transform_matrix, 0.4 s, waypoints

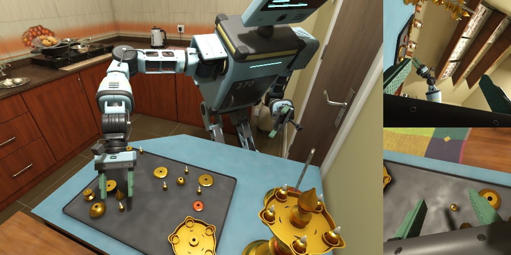R 427 -704 92, 62 -18 -76, -30 -95 -2, 69. L 348 -37 122, 53 -82 21, 2 26 96, 110. Base. Camera 858 -633 578, -77 31 -56, 38 93 -1
right matrix: 0.725 -0.303 0.619 0.427 -0.242 -0.953 -0.182 -0.704 0.645 -0.018 -0.764 0.092; gripper: 0.069
left matrix: 0.845 0.018 0.535 0.348 0.512 0.262 -0.818 -0.037 -0.155 0.965 0.212 0.122; gripper: 0.110
base: 0.000 0.000 0.000

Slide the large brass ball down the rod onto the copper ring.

right matrix: 0.717 -0.326 0.616 0.407 -0.255 -0.945 -0.204 -0.783 0.648 -0.011 -0.761 0.080
